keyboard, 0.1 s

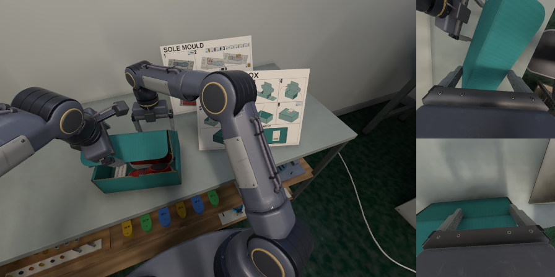R -195 530 476, 1 100 -9, 99 0 13, 110. L -262 407 313, -5 91 42, 45 39 -80, 104. Base. Head -21 50. Camera 630, 0 77 64, 100 0 0

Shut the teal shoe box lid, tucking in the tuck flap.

L> a1 f11 w3 x1
